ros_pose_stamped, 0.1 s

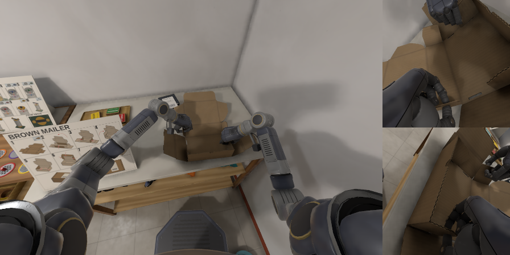R 478 -211 28, 16 -13 -98, 11 99 -12, 0, tips 14 36 105, 20 50 104, 7 45 63, -10 43 56, -22 41 51. L 549 27 53, 10 9 -99, -27 96 6, 0, tips 18 -35 106, 20 -51 106, 6 -44 73, -10 -40 64, -22 -39 58. Base. Camera 107 -2 622, 64 -2 -77, -3 -100 0
right_pose: {position: {x: 0.4780, y: -0.2106, z: 0.0276}, orientation: {x: 0.051, y: 0.993, z: -0.062, w: 0.083}}
right_gripper: {position: 0.0000}
right_thumb: {thumb_x: 0.0143, thumb_y: 0.0358, thumb_z: 0.1050}
right_index: {index_x: 0.0200, index_y: 0.0500, index_z: 0.1044}
right_middle: {middle_x: 0.0068, middle_y: 0.0451, middle_z: 0.0630}
right_ring: {ring_x: -0.0101, ring_y: 0.0429, ring_z: 0.0559}
right_little: {little_x: -0.0219, little_y: 0.0414, little_z: 0.0507}
left_pose: {position: {x: 0.5487, y: 0.0272, z: 0.0533}, orientation: {x: -0.134, y: 0.989, z: 0.036, w: 0.054}}
left_gripper: {position: 0.0000}
left_thumb: {thumb_x: 0.0176, thumb_y: -0.0351, thumb_z: 0.1055}
left_index: {index_x: 0.0200, index_y: -0.0513, index_z: 0.1062}
left_middle: {middle_x: 0.0059, middle_y: -0.0445, middle_z: 0.0729}
left_ring: {ring_x: -0.0101, ring_y: -0.0403, ring_z: 0.0643}
left_little: {little_x: -0.0216, little_y: -0.0390, little_z: 0.0580}
base: {forward: 0.0000, left: 0.0000, turn_left: 0.000}

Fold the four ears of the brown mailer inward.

right_pose: {position: {x: 0.4775, y: -0.2104, z: 0.0144}, orientation: {x: 0.050, y: 0.994, z: -0.061, w: 0.079}}
right_thumb: {thumb_x: 0.0207, thumb_y: 0.0582, thumb_z: 0.0909}
right_index: {index_x: 0.0236, index_y: 0.0312, index_z: 0.0925}
right_middle: {middle_x: 0.0068, middle_y: 0.0451, middle_z: 0.0629}
right_ring: {ring_x: -0.0104, ring_y: 0.0424, ring_z: 0.0562}
right_little: {little_x: -0.0214, little_y: 0.0409, little_z: 0.0510}
left_pose: {position: {x: 0.5371, y: 0.0259, z: 0.0503}, orientation: {x: -0.138, y: 0.986, z: 0.047, w: 0.080}}
left_thumb: {thumb_x: 0.0206, thumb_y: -0.0570, thumb_z: 0.0916}
left_index: {index_x: 0.0239, index_y: -0.0333, index_z: 0.0923}
left_middle: {middle_x: 0.0059, middle_y: -0.0445, middle_z: 0.0699}
left_ring: {ring_x: -0.0101, ring_y: -0.0403, ring_z: 0.0614}
left_little: {little_x: -0.0205, little_y: -0.0395, little_z: 0.0554}
base: {forward: 0.0002, left: 0.0001, turn_left: 0.000}
